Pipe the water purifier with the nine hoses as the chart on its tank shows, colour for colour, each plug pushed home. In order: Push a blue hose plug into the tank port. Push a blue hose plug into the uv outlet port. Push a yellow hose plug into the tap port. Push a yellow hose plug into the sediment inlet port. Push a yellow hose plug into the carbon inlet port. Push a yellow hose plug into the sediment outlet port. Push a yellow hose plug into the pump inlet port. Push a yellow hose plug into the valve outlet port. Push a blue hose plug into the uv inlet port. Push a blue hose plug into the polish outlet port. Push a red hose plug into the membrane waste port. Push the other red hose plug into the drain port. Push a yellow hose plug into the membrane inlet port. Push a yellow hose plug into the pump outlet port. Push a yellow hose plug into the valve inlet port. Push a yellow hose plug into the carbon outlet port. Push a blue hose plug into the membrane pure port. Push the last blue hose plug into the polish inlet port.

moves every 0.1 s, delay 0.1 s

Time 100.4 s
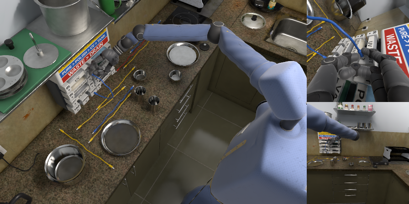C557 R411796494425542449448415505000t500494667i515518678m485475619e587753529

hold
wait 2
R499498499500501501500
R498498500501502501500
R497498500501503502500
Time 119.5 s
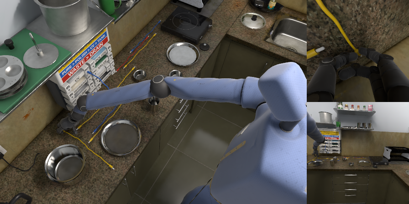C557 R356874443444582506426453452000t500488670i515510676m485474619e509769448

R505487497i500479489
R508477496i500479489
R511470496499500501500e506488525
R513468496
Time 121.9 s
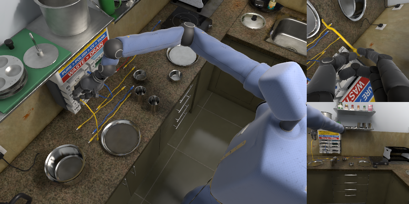C557 R405775439436577495426437477000t500487671i515507675m485474619e543735507

R512485507495503501500
R509491507496502501500
R506496506497501501500e511502508
hold
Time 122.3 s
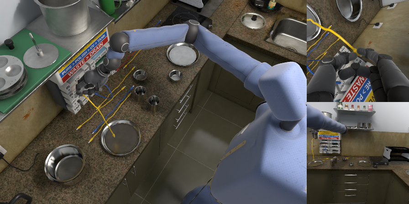C557 R409771443434575492427434483000t500487671i515507675m485474619e548736511

hold
hold
R500499498
hold
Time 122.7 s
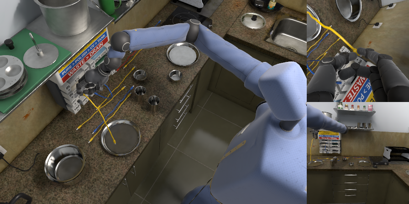C557 R409771443434575492427434484000t500487671i515507675m485474619e549735511

hold
hold
hold
hold
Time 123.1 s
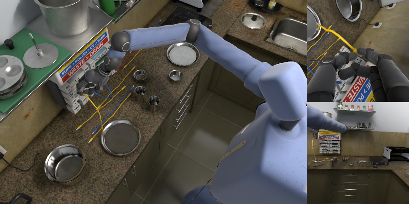C557 R409771443434575492427434484000t500487671i515507675m485474619e549736511

hold
hold
hold
hold
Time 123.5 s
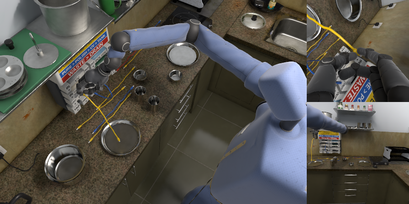C557 R409771443434575492427434484000t500487671i515507675m485474619e549736511

hold
hold
hold
R503502497
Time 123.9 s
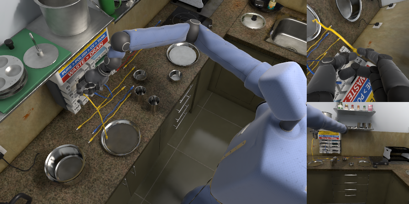C557 R409771443434575492427434484000t500487671i515507675m485474619e549736511

R505507496
R507515495
R508523496
R506533498
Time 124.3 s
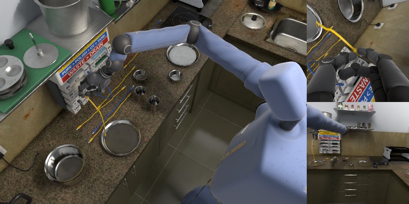C557 R412777442434575492427434483000t500487671i515507675m485474619e550740512

R502540500500499500500
R497544503
R493545506500499500500e509528500
R491546508500499500500e508526499
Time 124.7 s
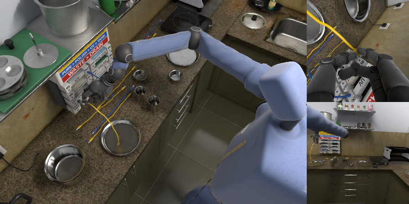C557 R411796444435575491427434483000t500487671i515507675m485474619e554751512

R491545508500498500500e509527499
R492546508e508527498
R492545508e507525497
R492544507500499501500e506526495
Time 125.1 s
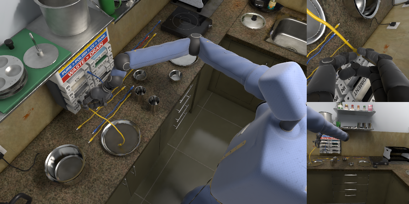C557 R407816448435576490427435482000t500487671i515507675m485474619e556761511

R492545507e505525494
R491545507e503523493
R489541508e501521492
R487535509500499501500e498516492
